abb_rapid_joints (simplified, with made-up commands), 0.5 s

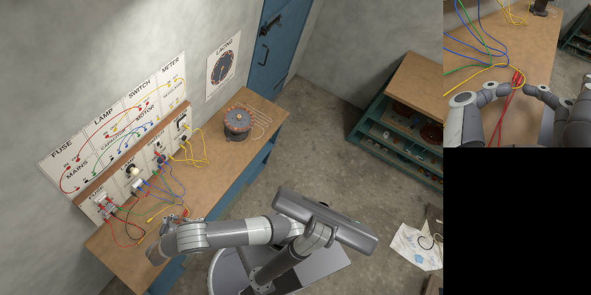R joints -80 67 -8 96 152 -71 77, 381 346 875, 61 -57 -55, -59 -79 16, 19, tips 0 -22 158, 30 125 157, 0 20 160, -30 122 159. Torso joints 887. Base. Camera -119 443 2381, 47 -26 -85, -38 -92 7
MoveAbsJ [-80.1,66.8,-8.3,96.4,151.7,-70.8,77.3], v10, fine, tool0;
g_MoveTo 19.2;
Set_thumb [0.0,-22.4,158.0];
Set_index [30.3,124.9,156.6];
Set_middle [0.0,20.2,159.8];
Set_ring [-30.3,122.5,159.0];
Set_torso [887.0];
Set_base [0.0,0.0,0.0];

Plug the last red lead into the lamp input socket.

MoveAbsJ [-79.2,67.9,-8.1,95.4,151.8,-70.0,77.2], v30, fine, tool0;
g_MoveTo 19.0;
Set_thumb [0.0,-23.2,158.2];
Set_index [30.3,124.7,157.2];
Set_middle [0.0,19.9,159.7];
Set_ring [-30.3,125.1,156.5];
